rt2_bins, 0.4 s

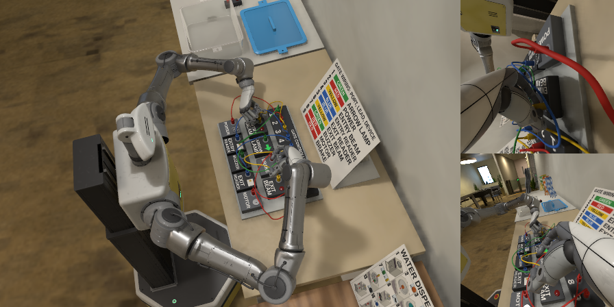R 475 -81 1071, -65 27 -71, 38 92 0, 17, tips 16 27 122, 17 75 124, 7 47 80, -11 43 72. L 512 268 876, 50 -50 -71, 70 71 0, 2, tips 18 -38 123, 18 -66 124, 7 -47 80, -11 -43 71. Base. Camera 319 -890 2399, 2 56 -83, 97 -22 -13

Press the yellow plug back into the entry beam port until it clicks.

0 128 128 128 128 128 128 212 128 128 128 128 128 128 128 128 128 128 128 128 128 128 128 128 128 128 255 130 112 120 132 146 118 128 128 124 128 128 124 128 128 128
